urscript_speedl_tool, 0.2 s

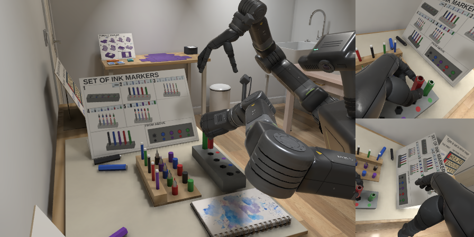R 136 221 1072, 0 100 0, -99 0 12, 96, tips 15 -12 123, 21 106 124, 4 106 125, -13 107 122, -28 104 102. L 102 391 945, -3 68 73, 100 0 3, 6, tips 15 -32 124, 15 -61 125, 7 -45 63, -10 -42 56, -22 -42 51. Base. Camera 536, -1 35 94, 100 2 0

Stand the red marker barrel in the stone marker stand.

speedl(in_tool([0.000, 0.000, 0.000, 0.00, 0.00, 0.00]), a=5) # right
rq_move(0) # right
set_thumb([0.000, 0.000, 0.000]) # right
set_index([0.000, 0.000, 0.000]) # right
set_middle([0.000, 0.000, 0.000]) # right
set_ring([0.000, 0.000, 0.000]) # right
set_little([0.000, 0.000, 0.000]) # right
speedl(in_tool([-0.018, 0.010, 0.044, 0.08, 0.16, -0.09]), a=5) # left
rq_move(255) # left
set_thumb([-0.006, 0.000, -0.002]) # left
set_index([0.005, 0.003, -0.001]) # left
set_middle([0.000, 0.000, 0.000]) # left
set_ring([-0.004, -0.008, -0.006]) # left
set_little([0.000, 0.000, 0.000]) # left
set_base([0.000, 0.000, 0.00])
